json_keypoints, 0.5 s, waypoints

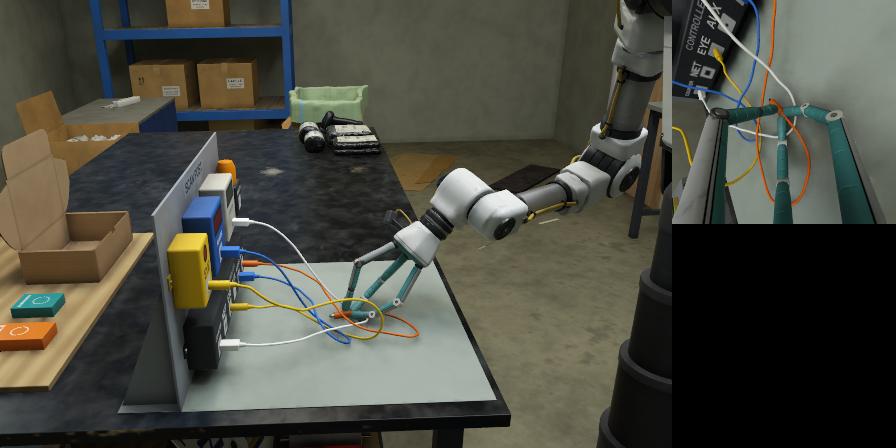R 512 -103 10, 67 23 -71, -67 -23 -71, 8, tips 0 -17 198, 6 1 198, -7 1 198. Camera 453 831 541, 9 -93 -36, -100 -9 -2
{"arm": {"points": [431.5, -130.5, 94.4, 521.2, -99.6, 19.5, 502.8, -106.1, 0.0], "thumb": [0.0, -17.1, 198.4], "index": [6.1, 1.1, 197.7], "middle": [-7.2, 0.8, 198.0]}}

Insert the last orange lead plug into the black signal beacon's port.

{"arm": {"points": [428.7, -133.3, 117.8, 527.1, -99.4, 52.2, 490.6, -112.2, 13.5], "thumb": [0.0, -17.6, 199.9], "index": [-27.9, 1.6, 182.7], "middle": [27.5, 2.9, 183.1]}}
